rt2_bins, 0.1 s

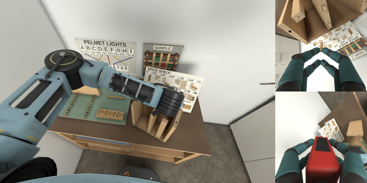R 366 -401 628, 63 1 -78, -60 65 -48, 33, tips 20 -23 130, 19 26 130, -19 23 130, -19 -25 131. L 438 -117 384, 59 -27 -76, 68 67 29, 4, tips 18 9 131, 19 -10 131, -19 -7 130, -19 5 131. Base. Head 8 52. Camera 128 7 818, 61 9 -79, 14 -99 0

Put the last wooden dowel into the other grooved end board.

0 128 128 128 128 128 128 212 128 128 128 128 128 128 128 128 128 128 128 128 118 119 120 122 141 124 255 128 128 128 128 128 128 128 129 128 128 127 127 128 128 128 128 128
